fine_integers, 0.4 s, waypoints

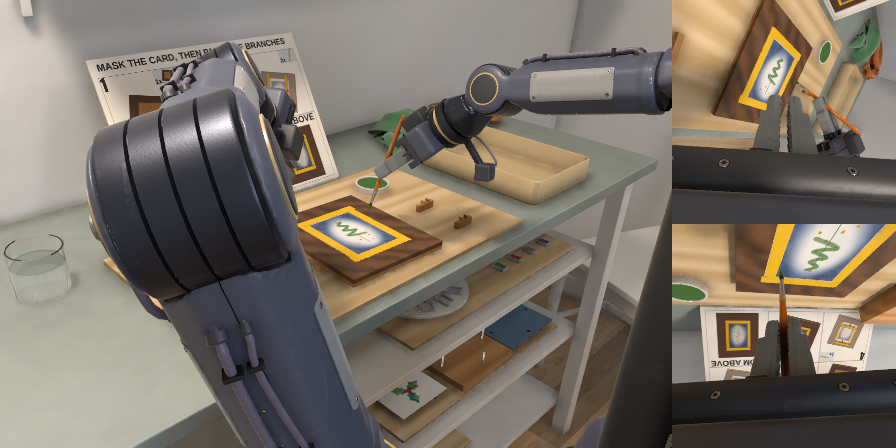R 562 -92 125, 60 41 -69, -56 83 0, 7. L 468 110 191, 56 -50 -66, 49 -44 75, 6. Base. Camera -265 373 506, 81 -37 -45, -41 -91 3
56159,-9207,12490,-6940,22411,2981,668,46782,10953,19136,21223,9555,4290,600,0,0,0

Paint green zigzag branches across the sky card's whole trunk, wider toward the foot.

64625,-13494,12834,-6917,22375,2981,12,46817,10933,19113,21237,9545,4263,800,-3,9,0
